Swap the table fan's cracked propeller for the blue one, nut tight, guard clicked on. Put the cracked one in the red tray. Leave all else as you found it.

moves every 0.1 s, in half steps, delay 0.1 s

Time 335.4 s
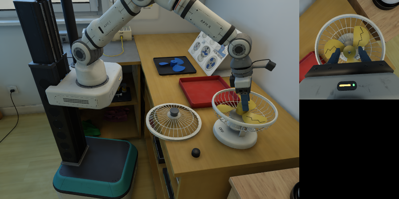C536 R596621407531594486458500409058e500530451

hold
hold
R500498500500500500478
hold
hold
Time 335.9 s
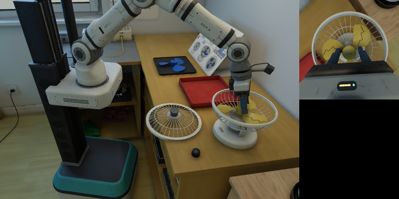C536 R596622407531594486458500409058e500530450

hold
hold
hold
hold
R500500500500500500492
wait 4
R500478500
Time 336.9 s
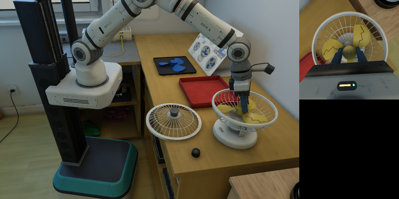C536 R596622407531594486458500409043e500530450

R500458500
R499442501
R499442501
R501434507500496500500
R498432521500492500500
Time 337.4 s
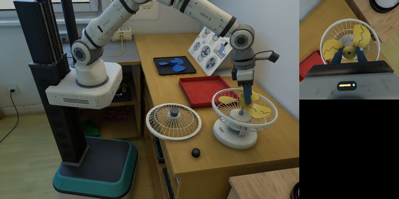C536 R596608407531594486459500409043e496526452

R492454553500490500500
R488480587500488500500
R487496607500486500500
R487498610500486500500
R486500608501486501500
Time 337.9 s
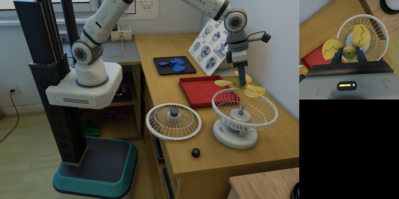C536 R593602429533594489470500405043e490517463

R486500608501484501500
R486500608500484500500
R486500606500486500500
R486504606500486500500
R486510606501484501500
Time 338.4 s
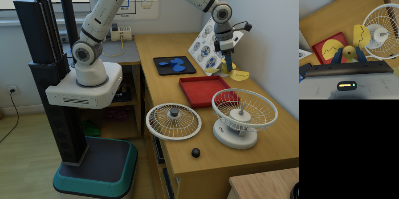C536 R589603458534594493483499401043e485512474

R488524601501484501500
R489540592501486499500
R492554573501488499500
R492562553500490500500
R493570537501490501500
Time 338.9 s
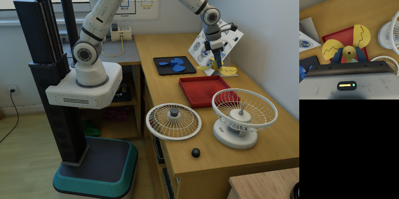C536 R587614480534594498495500400043e486512482

R498574524501492501500
R498578513500494500500
R498576507500496500500
R497562503500496500500
R500546500
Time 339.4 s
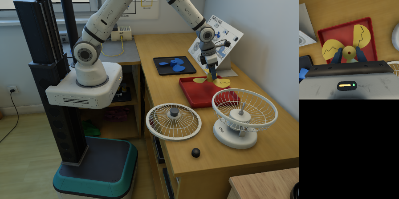C536 R586634484534594500501500400043e495519483

R499524499
hold
hold
hold
R497518503
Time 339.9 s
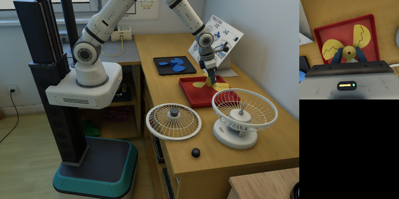C536 R586637484534594500501500400043e497520483

R494534503
R491544503
R490544501
R493538501
R496528501
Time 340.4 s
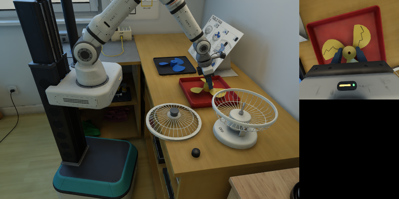C536 R584648484534594500501500400043e501524483

R497520500
R499516501
R500508500
R500502500
hold
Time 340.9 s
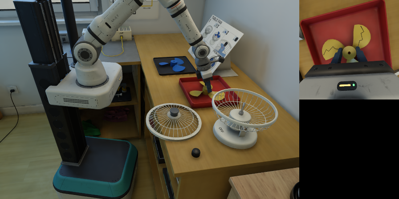C536 R584651485534594500501500400043e503526483

hold
R500500500
hold
hold
hold
R500500500500500500515
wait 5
